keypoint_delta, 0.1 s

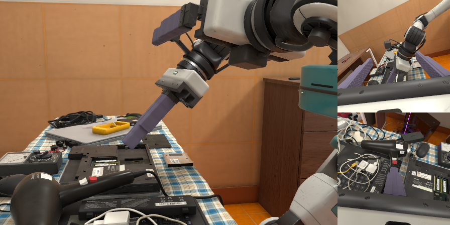R -71 153 583, -66 72 -23, -33 0 94, 0. L 48 -17 522, -37 12 92, 91 22 34, 128. Camera 293, 0 17 99, 100 0 0

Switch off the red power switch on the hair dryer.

R487505497500500498500500498 L500500500
